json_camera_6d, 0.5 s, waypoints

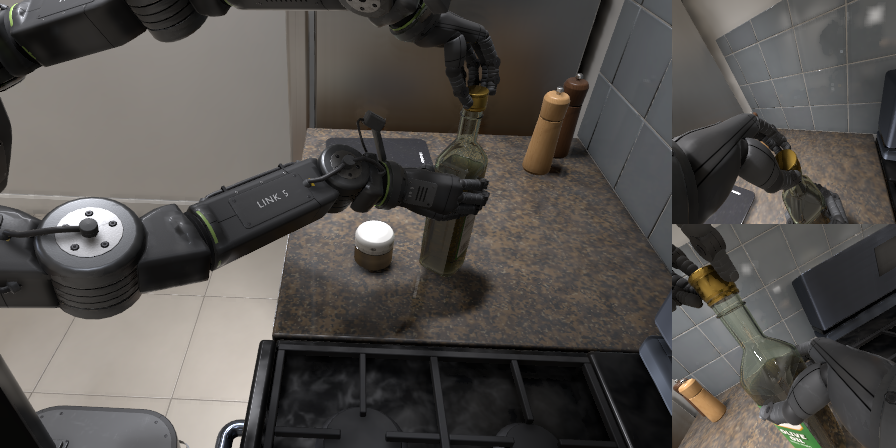R 178 -65 745, 55 -19 81, 80 37 -46, 55, tips 15 7 105, 19 74 105, 4 74 105, -9 74 102, -22 74 92. L 180 -167 656, 34 86 38, -77 49 -42, 27, tips 13 -20 105, 18 -59 105, 4 -60 105, -10 -53 102, -24 -55 92. Camera 570, 2 -78 -62
{"right": {"position": [0.178, -0.065, 0.745], "rotation": [0.215, -0.908, -0.360, 0.805, 0.374, -0.461], "gripper": 0.055, "thumb": [0.015, 0.007, 0.105], "index": [0.019, 0.074, 0.105], "middle": [0.004, 0.074, 0.105], "ring": [-0.009, 0.074, 0.102], "little": [-0.022, 0.074, 0.092]}, "left": {"position": [0.180, -0.167, 0.656], "rotation": [0.545, 0.146, -0.825, -0.766, 0.488, -0.419], "gripper": 0.027, "thumb": [0.013, -0.020, 0.105], "index": [0.018, -0.059, 0.105], "middle": [0.004, -0.060, 0.105], "ring": [-0.010, -0.053, 0.102], "little": [-0.024, -0.055, 0.092]}}

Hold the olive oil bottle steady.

{"right": {"position": [0.179, -0.061, 0.747], "rotation": [0.228, -0.901, -0.370, 0.802, 0.389, -0.453], "gripper": 0.040, "thumb": [0.014, 0.053, 0.089], "index": [0.017, 0.046, 0.100], "middle": [0.003, 0.059, 0.102], "ring": [-0.009, 0.068, 0.101], "little": [-0.022, 0.072, 0.093]}, "left": {"position": [0.181, -0.165, 0.657], "rotation": [0.543, 0.143, -0.828, -0.765, 0.490, -0.417], "gripper": 0.012, "thumb": [0.013, -0.026, 0.104], "index": [0.018, -0.057, 0.105], "middle": [0.003, -0.057, 0.104], "ring": [-0.010, -0.053, 0.102], "little": [-0.023, -0.055, 0.092]}}
